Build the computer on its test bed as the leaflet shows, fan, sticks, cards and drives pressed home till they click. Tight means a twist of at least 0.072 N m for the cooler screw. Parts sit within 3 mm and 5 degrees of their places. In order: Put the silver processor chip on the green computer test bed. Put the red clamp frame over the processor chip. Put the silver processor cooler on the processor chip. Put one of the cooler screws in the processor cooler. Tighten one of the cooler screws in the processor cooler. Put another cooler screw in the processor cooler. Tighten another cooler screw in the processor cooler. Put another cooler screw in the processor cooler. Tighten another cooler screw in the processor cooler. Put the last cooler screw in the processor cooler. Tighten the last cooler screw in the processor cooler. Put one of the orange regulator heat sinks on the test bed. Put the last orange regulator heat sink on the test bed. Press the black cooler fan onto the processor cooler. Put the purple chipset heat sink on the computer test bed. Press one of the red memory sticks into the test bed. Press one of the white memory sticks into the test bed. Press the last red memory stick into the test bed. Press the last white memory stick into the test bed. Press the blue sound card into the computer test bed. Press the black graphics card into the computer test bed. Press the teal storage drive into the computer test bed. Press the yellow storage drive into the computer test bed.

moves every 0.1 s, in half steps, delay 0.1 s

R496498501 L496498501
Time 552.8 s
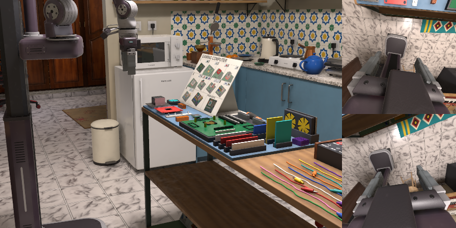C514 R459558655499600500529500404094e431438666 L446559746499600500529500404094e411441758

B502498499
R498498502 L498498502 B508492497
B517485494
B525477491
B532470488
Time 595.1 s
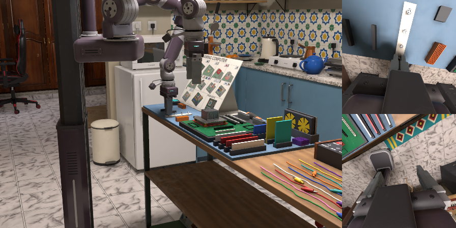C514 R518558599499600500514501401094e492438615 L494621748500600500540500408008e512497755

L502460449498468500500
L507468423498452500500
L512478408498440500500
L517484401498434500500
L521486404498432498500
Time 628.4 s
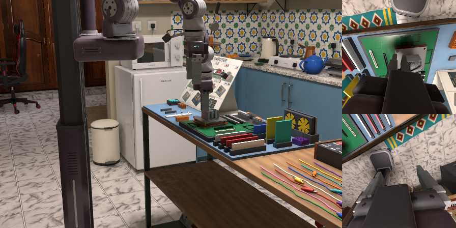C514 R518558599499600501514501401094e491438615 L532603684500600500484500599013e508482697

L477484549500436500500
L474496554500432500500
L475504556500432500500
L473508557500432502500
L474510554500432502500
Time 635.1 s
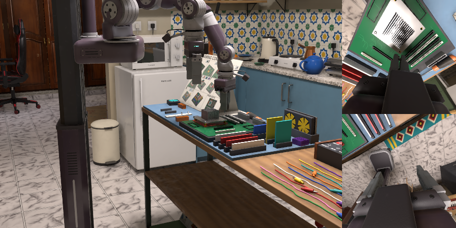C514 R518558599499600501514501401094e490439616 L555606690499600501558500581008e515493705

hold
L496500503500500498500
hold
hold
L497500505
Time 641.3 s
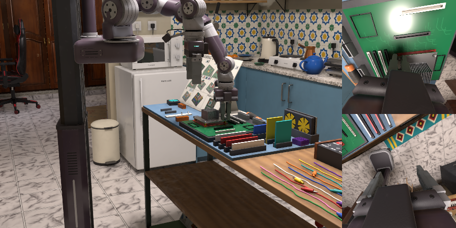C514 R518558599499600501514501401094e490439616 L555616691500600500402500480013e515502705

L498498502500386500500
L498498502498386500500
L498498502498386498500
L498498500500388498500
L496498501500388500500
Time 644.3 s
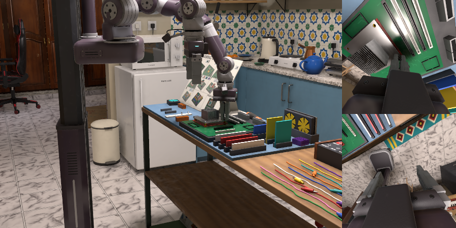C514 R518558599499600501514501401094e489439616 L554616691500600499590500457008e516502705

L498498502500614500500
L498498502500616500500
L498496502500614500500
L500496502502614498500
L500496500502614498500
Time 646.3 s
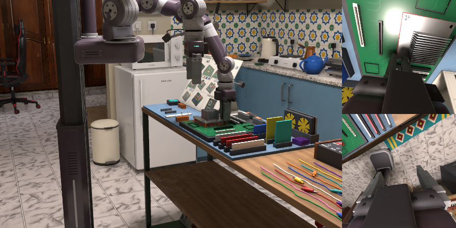C514 R518558599499600501514501401094e489439616 L555616691500600500464500593015e515502705

hold
hold
hold
L496498501500452498500
L496500501500406498500
L498500502500388500500e504498499
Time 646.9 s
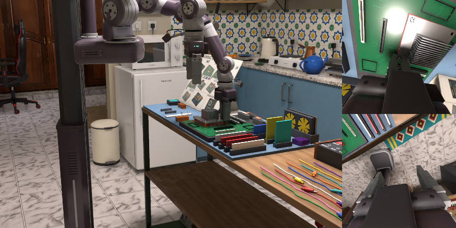C514 R518558599499600501514501401094e489439616 L554616691500600500443500582013e515502705

L498498502500386500500
L498498502500384500500
L498498500498386500500
L496498503498388500500
L498498502500386500500
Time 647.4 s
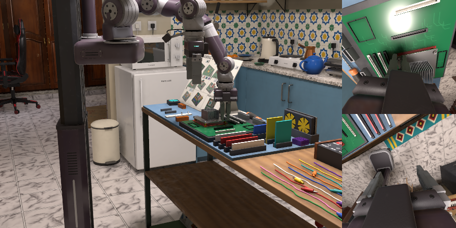C514 R518558599499600501514501401094e489440616 L555616691500600500400500490013e516502705

L498498500500386500500
L498498500500384500500
L498496502500386500500
L498498502500386498500
L498498500500386498500
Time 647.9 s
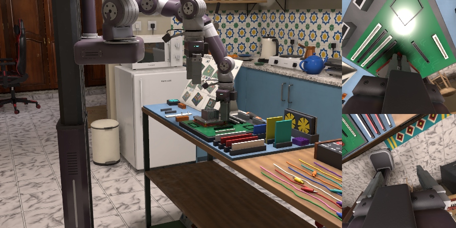C514 R518558599499600501514501401094e489440616 L555616691499600501461500408013e516502705

L496498501498386500500
L496498503498386500500
L498498502500388500500
L498498500500386500500
L498498500500386498500
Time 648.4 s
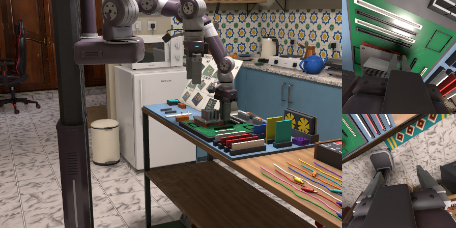C514 R518558599499600501514501401094e489440616 L555616691499600500561501421013e516502705

L498498502500386498500
L496498503498386500500
L496498503498384500500
L498498500500386500500
L498498500500388498500
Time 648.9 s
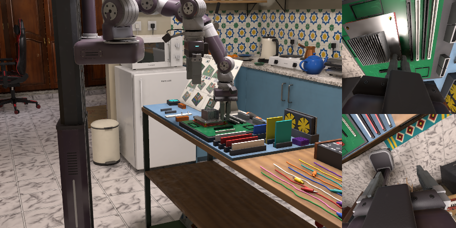C514 R518558599499600501514501401094e489440616 L554616691499600500599501516013e516502705

L498498500500390498500
L496498503500412500500
L495500503500438500487
L496498503500468500500
hold
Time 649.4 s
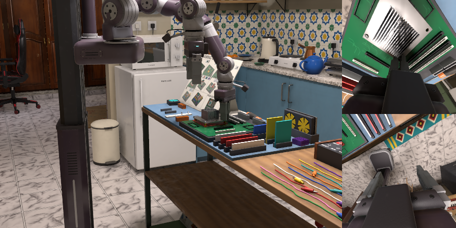C514 R518558599499600501514501401094e489440616 L554616691500600500558500581008e515502705

hold
L496498501500508500500
L496498501500548500500
L496498501500590500500
L496498501500610500500
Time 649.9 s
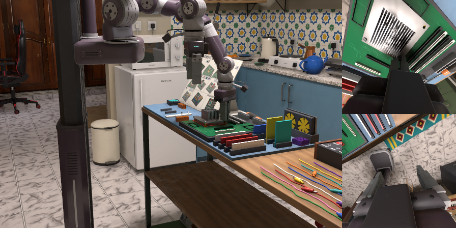C514 R518558599499600501514501401094e489440616 L554616691500600500575500566008e515502705

L496498501500614500500
L496498501500614500500
L496498501500616500500
L496498501500614500500
L496498501500616500500
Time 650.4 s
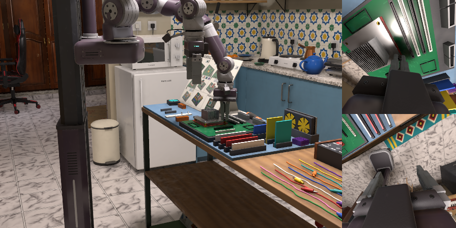C514 R518558599499600501514501401094e489440616 L554616691500600500594500467008e515502705

L496498501500614500500
L496498501500614500500
L496498501502614502500
L496498501502616502500
L496498501500616500500
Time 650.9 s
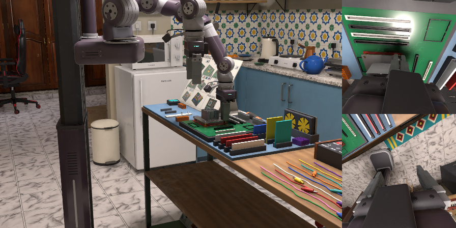C514 R518558599499600501514501401094e489440616 L555616691500600500517500401008e515502705

L496498501500614500500
L496498503500614500500
L496498503500616500500e505496497
L496498503502616500500
L496498503502616500500
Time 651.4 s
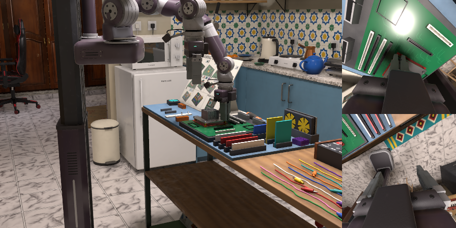C514 R518558599499600501514501401094e489440616 L554616691500600500422500438008e516502705

L496498503502614500500
L496498503500614500500
L496496503500614500500
L496496503502614500500
L496496503502614500500
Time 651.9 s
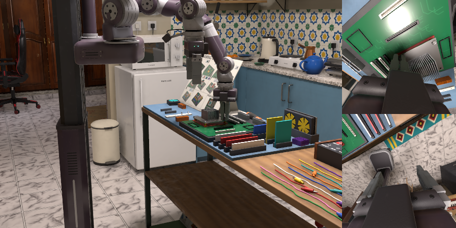C514 R518558599499600501514501401094e489440616 L554616691500600500408500539008e516502705

L496496503500610500500
L496496503500588500500
L496496503500562500510
L496496503500532500505
hold
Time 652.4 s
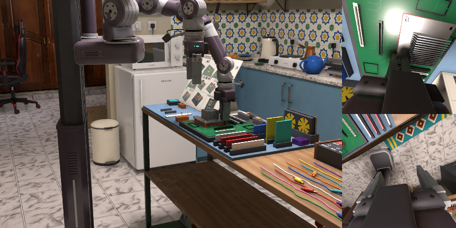C514 R518558599499600501514501401094e489440616 L554616691500600500463500593017e516502705

L500498500
hold
hold
hold
hold
L498498502500452500500
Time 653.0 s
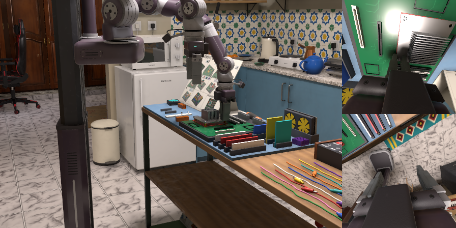C514 R518558599499600501514501401094e489440616 L554616691500600500465500594013e516502705

L500498502500406500500
L498498502500388500500
L498498500500386500500
L498496500500386500500
L498498502500384500500
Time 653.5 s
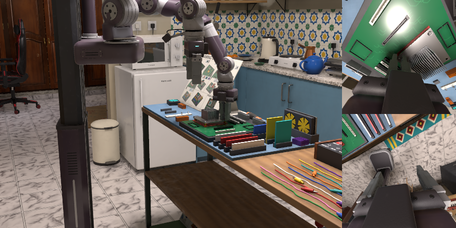C514 R518558599499600501514501401094e489440616 L555616691500600500410500543013e516502705

L498498502500386500500
L496498503500386500500
L496498501500386500500
L498498500500386500500
L498498500500386500500
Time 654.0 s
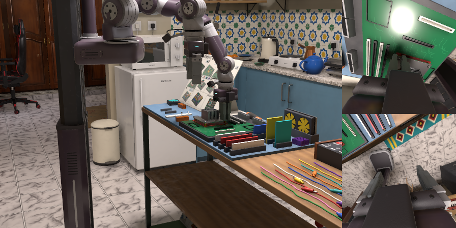C514 R518558599499600501514501401094e489440616 L555616691499600500419500441013e516502705

L496498503500386498500
L496498503500386498500
L498498502498386500500
L498498500498384500500
L498498500500386500500
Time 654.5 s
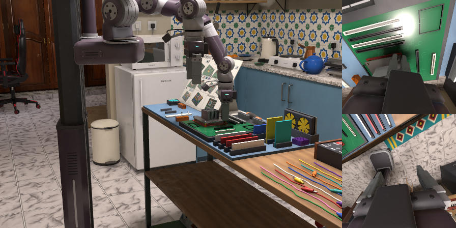C514 R518558599499600501514501401094e489440616 L555616691499600500512500401013e515502705

L498498500500386500500
L498498502500386498500
L498498502500384498500
L498498500498386500500
L498498500498386500500
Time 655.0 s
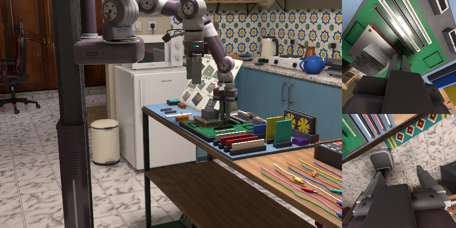C514 R518558599499600501514501401094e489440616 L555616691500600500593500463013e515502705

L498498502500386500500
L498498502500386500500
L496500501500390498500
L496498501500412498500
L495498503500440500487
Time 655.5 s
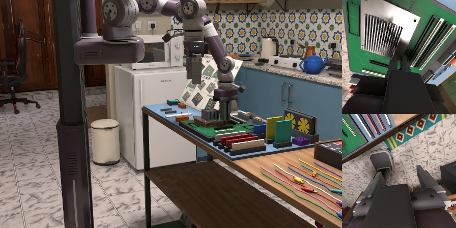C514 R518558599499600501514501401094e489440616 L555616691500600500578500563013e515502705

L496498503500468500500
hold
hold
L496498503500508500500
L496498503500548500500
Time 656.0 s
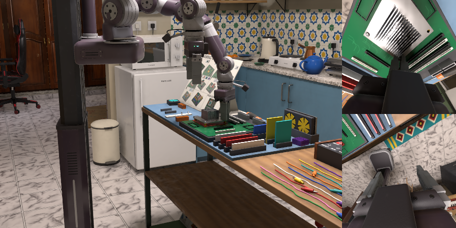C514 R518558599499600501514501401094e489440616 L554616691500600500557500582007e515502705

L496498503500592500500
L496498503500612500500
L496498503500616500500
L496498503502616500500
L496498503502616500500
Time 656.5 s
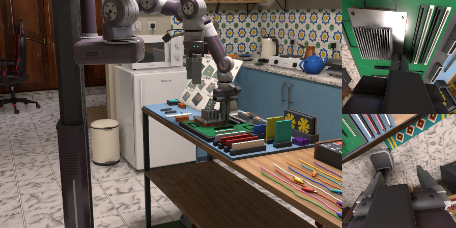C514 R518558599499600501514501401094e489440616 L554616691500600499598500519007e515502706

L496498503500616500500
L496498503500618502500
L496498503502616500500e505500497
L496498503502616500500
L496498503500616500500
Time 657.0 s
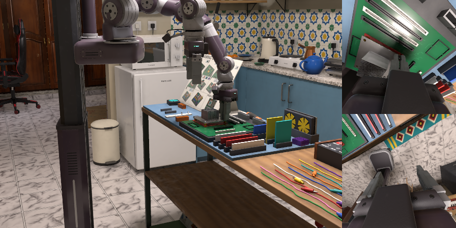C514 R518558599499600501514501401094e489440616 L554616691500600500563500422007e516502705

L496498503500616502500
L496498503502616500500
L496498503502616500500
L496498503502616500500
L496498503500616500500
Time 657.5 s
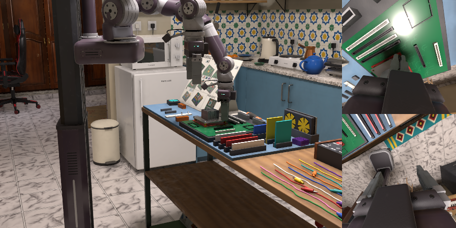C514 R518558599499600501514501401094e489439616 L554616691500600500461500408007e516502705

L496498503500614500500
L496498503502614500500
L496498503502616500500
L496498503502616500500
L496498503500616500500
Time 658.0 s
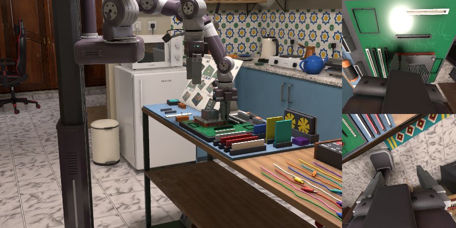C514 R518558599499600501514501401094e489439616 L554616691500600500400500491007e516502705

L496498501500616500500
L496498501500616500500
L496498501502610500500
L496498503502590500500
L496498503500562500510
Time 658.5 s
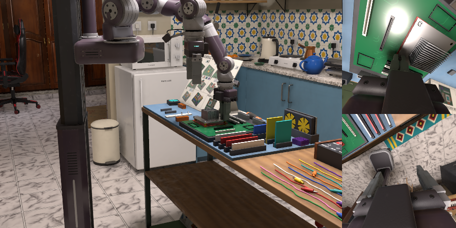C514 R518558599499600501514501401094e489439616 L554616691500600500444500583007e515502705

L496498503500532500506
hold
hold
hold
L498498500
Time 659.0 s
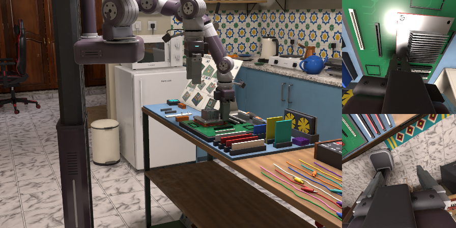C514 R518558599499600501514501401094e489439616 L554616691500600500470500595013e515502705

hold
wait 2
L500498502498452500500
L502498502498404500500
L500498500500386500500
L498498500500386500500
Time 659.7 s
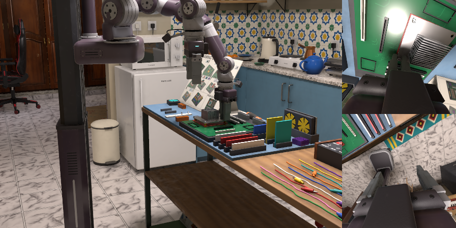C514 R518558599499600501514501401094e489439616 L555616691500600500439500579013e515502705

L498498500500384498500
L498498502500384498500
L496498503500384500500
L496498503498384500500
L498498500498384500500
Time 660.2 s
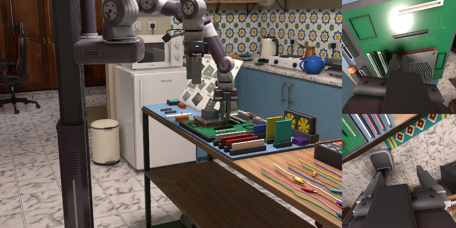C514 R518558599499600501514501401094e489439616 L555616691500600501401500485013e515502705

L498498500500384500500
L498498502500384500500
L496498503500386500500
L496498503498384500500
L498498500498384498500
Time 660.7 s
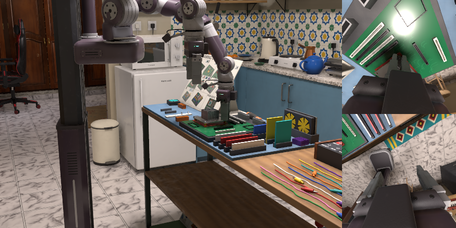C514 R518558599499600501514501401094e489439616 L555616691500600501467501406013e515502705

L498498500500384500500
L498498500500384500500
L498498502500384498500
L498498502500386498500e504496499
L498498502498386500500
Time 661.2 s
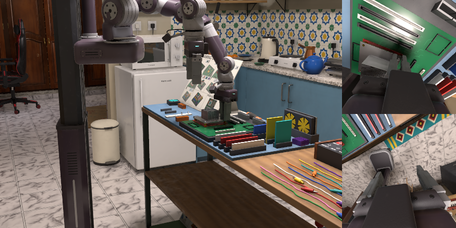C514 R518558599499600501514501401094e489439616 L555616691500600501568501427013e515502705

L496498501498384500500
L498498500500384498500
L498498500500384498500
L498498500500386500500
L498498502498388500500
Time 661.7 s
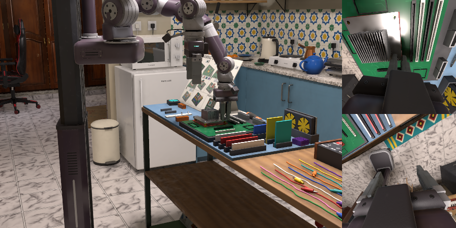C514 R518558599499600501514501401094e489440616 L555616691500600500597500525013e516502705

L496498503500412500500
L496498503500438500487
L496498501500468498500
hold
L496498503500500500500
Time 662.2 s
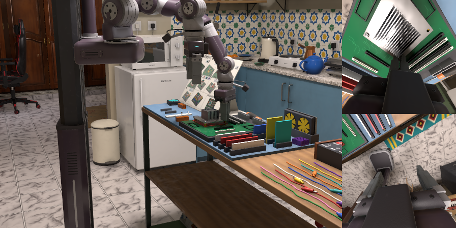C514 R518558599499600501514501401094e489440616 L554616691500600500557500582007e516502705

L496498503500508500500
L496498503500550500500
L496498503500594500500
L496498503500614502500
L496498503502618502500
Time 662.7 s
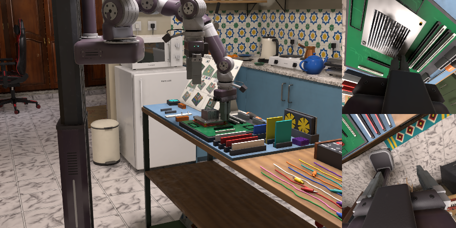C514 R518558599499600501514501401094e489440616 L554616691500600500582500557007e516502705

L496498503500620500500
L496498503500620500500
L496498503500618500500
L498498502502618500500
L498498502502618500500
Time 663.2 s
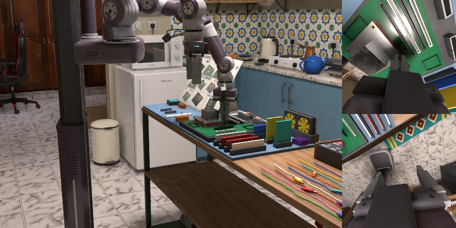C514 R518558599499600501514501401094e489440616 L554616691500600500588500453007e515502705

L498498502502618500500
L498498502500620500500
L498498502502620500500
L498498502502618500500
L498498502502618500500
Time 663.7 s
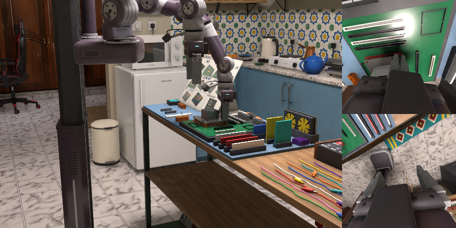C514 R518558599499600501514501401094e489440616 L554616691500600500497500400007e515502705

L498498502502618500500
L498498502502618500500
L498498502502620500500
L498498502502618500500
L498498502502618500500
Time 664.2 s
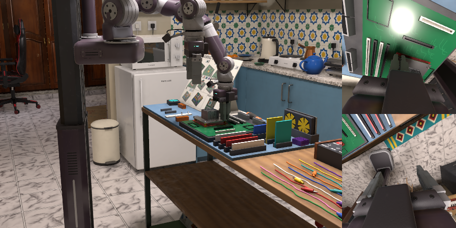C514 R518558599499600501514501401094e489440616 L554616691500600500409500458007e515502705

L498498500500618500500
L498498500500620500500
L498498500500618500500
L498498500500620498500
L498498502500614498500
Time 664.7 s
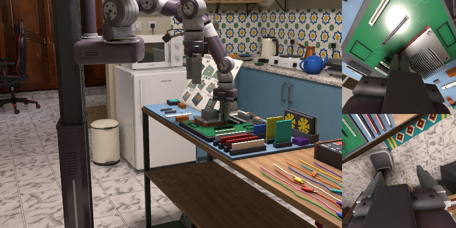C514 R518558599499600501514501401094e489440616 L554616691499600500422499562008e515502705

L498498502500592500500
L498498502500564500500
L498498502500534500500
hold
hold
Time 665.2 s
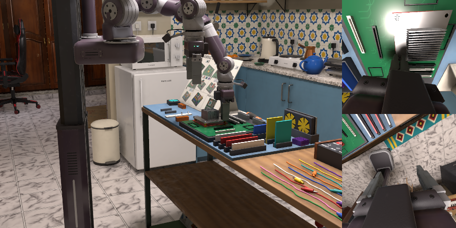C514 R518558599499600501514501401094e489440616 L554616691500600500482500598007e515502705

L498498502500502498510
L496498503500502500506
L496498503500500500500
L498498500
hold
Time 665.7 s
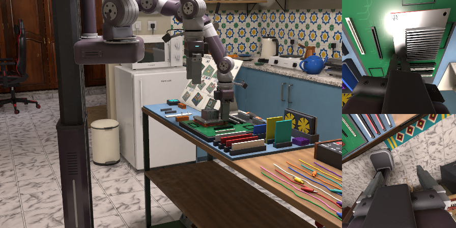C514 R518558599499600501514501401094e489440616 L554616691500600500484500599013e515502705

hold
hold
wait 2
L498482502
Re502500500 L498464502e506462499
L496452501
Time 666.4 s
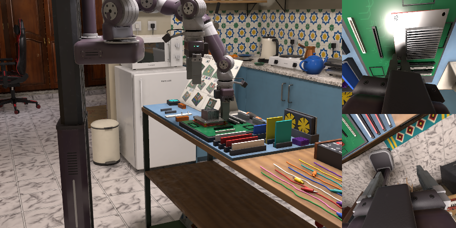C514 R518558599499600501514501401094e489440616 L555614691500600500484500599013e515501705

L495450505500496500500
L495456526500476500500
L493468548500454500511
L488484564498438500500
L485496568498430500500
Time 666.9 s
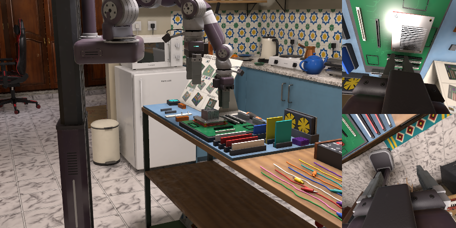C514 R518558599499600501514501401094e489440616 L554603697501600500461500592024e516488708

L483502569500428500500
L481506565502430502500
L478506564500430502500
L474508562500428500500
L472508561500428500500
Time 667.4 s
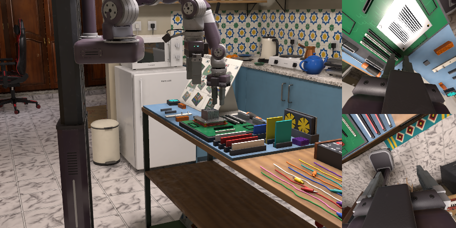C514 R518558599499600501514501401094e489440616 L549604715500600500412500548024e517485719

L469508559500428500500
L469506557500430500500
L464508556500430500500
L462508553500430500500
L459508551500428500500
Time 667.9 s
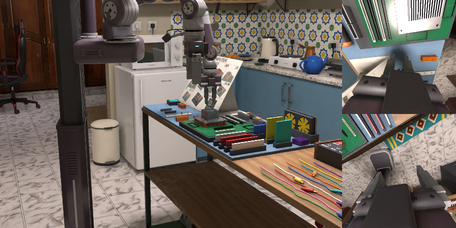C514 R518558599499600501514501401094e489440616 L541607730500600499401500483024e517483730

L459508549500428502500
L455508548500430502500
L452506546502430500500
L450508545502430500500
L449508541500430500500
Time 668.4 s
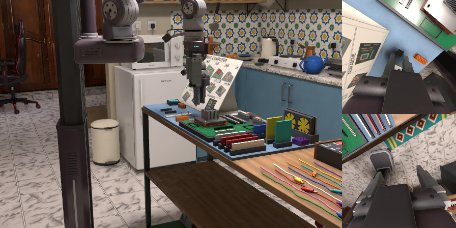C514 R518558599499600501514501401094e489440616 L529609743500600500433501426024e515483740

Re498500500 L447508539498428500500e499502543
L442508538500428500500e497504544
L442508538500430500500e488506543
L442508534500434500500e484508540
Re498500500 L446506525500442500500e487506535
